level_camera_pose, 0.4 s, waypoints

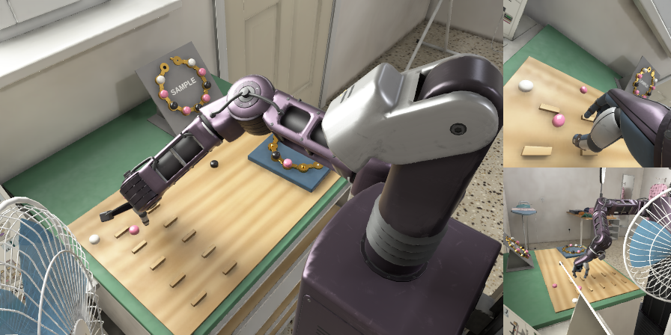R -254 736 573, 1 100 -1, -40 1 92, 19, tips 13 17 105, 12 62 105, 6 36 62, -8 34 55, -18 33 50. Base. Camera 793, 0 71 70, 100 0 0
R436684393501600499460501592019t500500500i500500500m500500500r500500500l500500500 B500500500

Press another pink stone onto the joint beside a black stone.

R430689389500600499454501589020m499501499r500500499
